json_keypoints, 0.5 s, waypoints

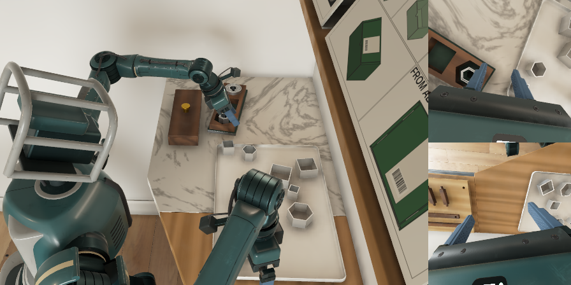R 370 -300 247, 0 0 -100, 0 100 0, 110. L 545 358 87, 49 -7 -87, -12 -99 1, 51. Base. Camera 162 -763 986, 21 73 -65, 96 -27 0
{"right": {"points": [370.0, -300.5, 367.0, 370.0, -365.4, 246.9, 370.1, -235.4, 247.0]}, "left": {"points": [486.2, 366.7, 190.6, 541.2, 323.3, 87.0, 549.7, 393.5, 86.3]}, "base": [0.0, 0.0, 0.000]}

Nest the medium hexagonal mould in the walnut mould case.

{"right": {"points": [370.1, -300.5, 366.9, 370.1, -365.4, 246.8, 370.1, -235.4, 246.9]}, "left": {"points": [506.8, 275.7, 180.7, 549.9, 219.8, 77.3, 575.1, 285.9, 76.4]}}
